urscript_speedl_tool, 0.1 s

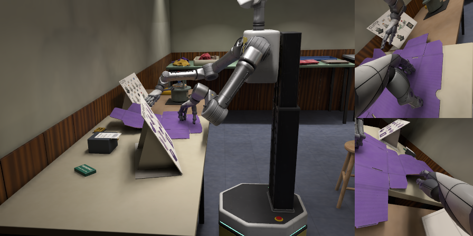R -181 575 2229, -14 96 -24, -50 -28 -82, 40, tips 30 105 101, 29 155 104, 4 166 110, -19 157 105. L 56 586 1993, -2 100 1, 66 2 -75, 80, tips 11 -3 134, 25 -98 135, 6 -99 136, -11 -99 131. Base. Camera 1385, -1 28 96, 100 3 0

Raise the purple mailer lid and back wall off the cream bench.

speedl(in_tool([0.031, 0.002, -0.067, -0.01, 0.06, -0.11]), a=5) # right
rq_move(155) # right
set_thumb([0.000, 0.000, 0.000]) # right
set_index([0.000, 0.000, 0.000]) # right
set_middle([0.003, -0.012, 0.013]) # right
set_ring([0.000, 0.000, 0.000]) # right
speedl(in_tool([0.000, 0.000, 0.000, 0.00, 0.00, 0.00]), a=5) # left
rq_move(49) # left
set_thumb([0.000, 0.000, 0.000]) # left
set_index([0.000, 0.000, 0.000]) # left
set_middle([0.000, 0.000, 0.000]) # left
set_ring([0.000, 0.000, 0.000]) # left
set_base([0.000, 0.000, 0.00])
